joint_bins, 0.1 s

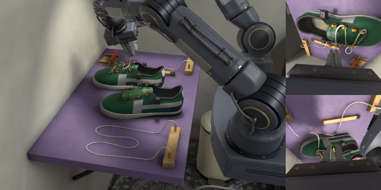R joints -6 40 -19 74 12 83 -99, 499 -211 122, -27 38 -89, -96 -3 28, 13. L joints -27 64 14 53 -3 74 -47, 497 -171 120, -25 -37 -90, 96 3 -28, 2. Torso joints 473. Base. Camera 210 913 645, 18 -82 -54, -98 -22 0

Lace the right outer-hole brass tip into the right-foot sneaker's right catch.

128 128 128 128 128 128 128 30 128 128 128 128 128 128 128 1 128 128 128 128
